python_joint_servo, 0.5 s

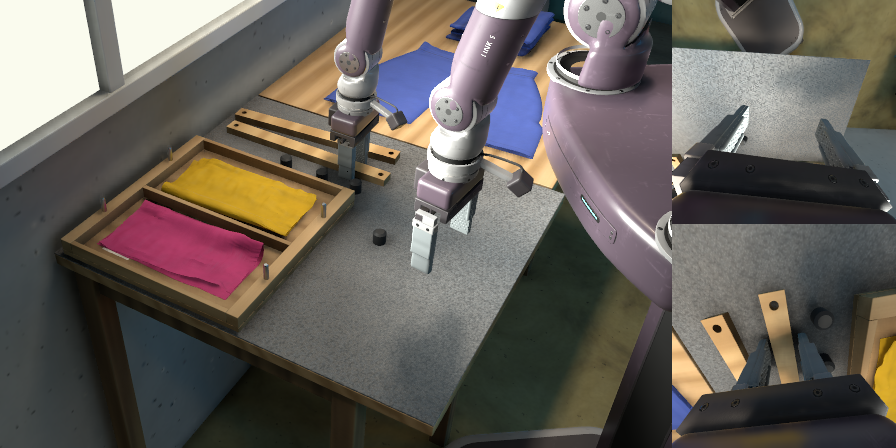R joints 34 50 35 83 -1 12 1, 369 -402 14, 0 0 -100, 57 82 0, 40. L joints -43 21 37 106 0 16 0, 296 -30 143, 0 0 -100, 68 74 0, 94. Torso joints 772. Base. Camera 544 780 849, -10 -77 -63, -99 10 2
right.servo_j([0.601, 0.872, 0.610, 1.450, -0.014, 0.207, 0.019])
right.gripper.move(0.040)
left.servo_j([-0.745, 0.369, 0.642, 1.851, 0.002, 0.271, 0.001])
left.gripper.move(0.094)
torso.move(0.772)
base.move(0.000, 0.000, 0.000)

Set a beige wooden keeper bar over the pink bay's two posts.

right.servo_j([0.601, 0.872, 0.610, 1.450, -0.012, 0.207, 0.026])
right.gripper.move(0.000)
